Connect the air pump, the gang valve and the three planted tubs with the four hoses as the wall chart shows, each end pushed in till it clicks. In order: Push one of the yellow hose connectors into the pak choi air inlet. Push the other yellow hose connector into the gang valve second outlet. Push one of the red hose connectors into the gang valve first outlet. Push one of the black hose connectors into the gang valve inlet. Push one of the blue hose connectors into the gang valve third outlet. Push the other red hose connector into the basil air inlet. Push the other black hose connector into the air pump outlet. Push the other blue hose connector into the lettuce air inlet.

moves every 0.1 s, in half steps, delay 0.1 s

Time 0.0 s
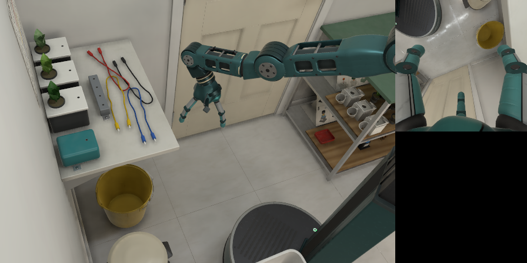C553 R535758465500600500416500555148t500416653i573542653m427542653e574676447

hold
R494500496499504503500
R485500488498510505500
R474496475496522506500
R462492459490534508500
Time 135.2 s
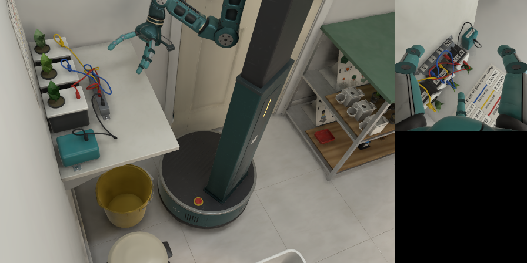C553 R469731496455546424476411461148t500416652i573542652m427542652e552713525

hold
hold
hold
hold
hold
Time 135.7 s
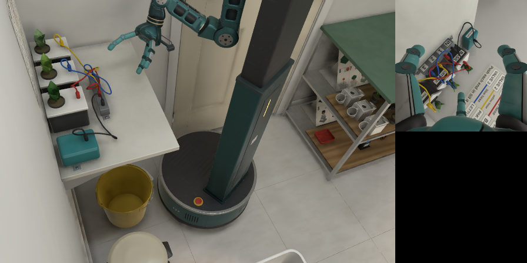C553 R469731496455546424476411461148t500416652i573542652m427542652e552713525

done
